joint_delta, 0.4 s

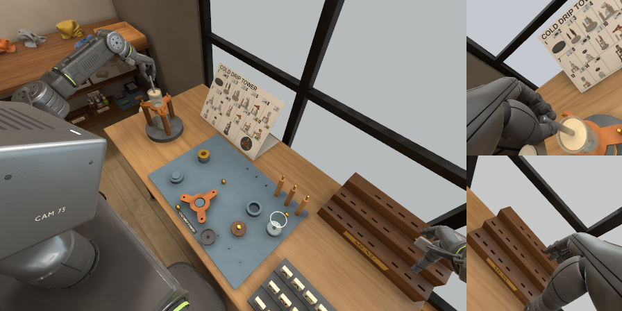R joints 128 80 -115 98 -93 66 -162, 519 -441 335, 0 0 -100, 100 0 0, 81, tips 13 -10 103, 18 89 104, 3 90 105, -11 90 102, -24 88 86. L joints 96 78 -84 67 93 -65 -11, 537 579 303, 0 0 -100, -100 -3 0, 2, tips 13 -30 104, 20 -45 106, 6 -45 105, -8 -35 50, -18 -34 45. Torso joints 751. Base. Camera 141 -205 820, 48 39 -78, 66 -75 3

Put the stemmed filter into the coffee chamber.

L484505497505505518499498t499493498i499503499m500504499r500500500l500500500 B500500500
